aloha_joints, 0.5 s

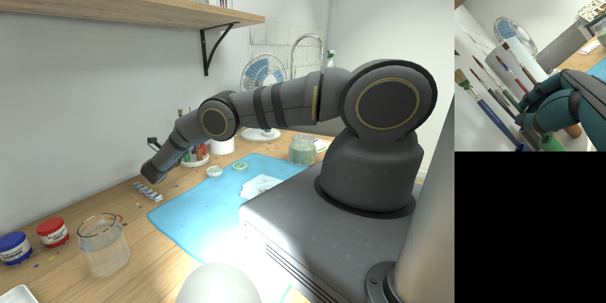R joints -27 91 -5 41 89 -87 38, 657 49 870, 92 -39 1, -39 -92 9, 2, tips 13 32 105, 20 47 105, 6 45 106. Torso joints 545. Base. Camera -58 366 1128, 75 -54 -39, -60 -80 -6
[-0.471, 1.586, -0.080, 0.719, 1.550, -1.515, 0.670, 0.02, 0.013, 0.032, 0.105, 0.020, 0.047, 0.105, 0.006, 0.045, 0.106, 0.545, 0.000, 0.000, 0.000]

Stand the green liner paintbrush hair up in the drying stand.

[-0.471, 1.585, -0.080, 0.721, 1.550, -1.515, 0.670, 0.08, 0.013, 0.029, 0.105, 0.020, 0.050, 0.106, 0.006, 0.047, 0.106, 0.545, 0.000, 0.000, 0.000]
